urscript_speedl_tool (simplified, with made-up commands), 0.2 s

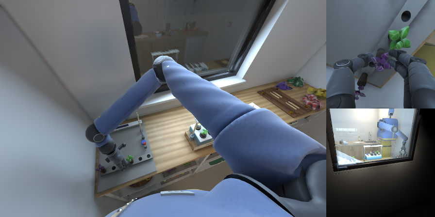R -284 808 248, 0 100 -1, 76 -1 -65, 38, tips 0 -31 177, 15 29 178, -15 30 178. Base. Camera 884, 0 74 68, 100 0 0

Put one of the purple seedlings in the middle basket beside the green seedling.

speedl(in_tool([0.000, 0.000, 0.000, 0.00, 0.00, 0.00]), a=5)
rq_move(205)
set_thumb([0.000, 0.014, 0.000])
set_index([0.000, -0.014, 0.000])
set_middle([0.000, -0.010, 0.000])
set_base([0.000, 0.000, 0.00])
